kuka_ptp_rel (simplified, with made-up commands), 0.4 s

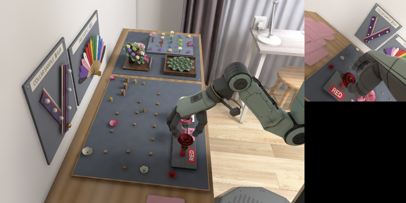R joints -33 -4 140 -3 -98 3, 414 227 142, 3 1 -100, 88 47 3, 46, tips 19 23 148, 31 89 150, 8 89 150, -13 49 79. Torso joints 619. Base. Camera 204 868 809, 37 -68 -63, -86 -50 4

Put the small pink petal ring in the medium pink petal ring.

PTP_REL {A1 7.27, A2 8.79, A3 -10.78, A4 3.63, A5 2.11, A6 -3.87}
